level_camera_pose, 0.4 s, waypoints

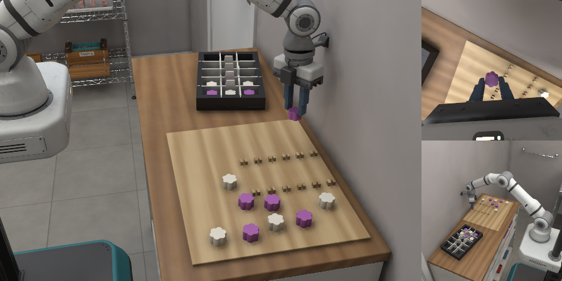R 199 609 1006, 3 100 -3, 67 -4 -74, 31. Base. Camera 723, -1 57 82, 100 1 0
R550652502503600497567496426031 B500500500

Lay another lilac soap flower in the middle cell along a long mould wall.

R539652537505600495568492427027
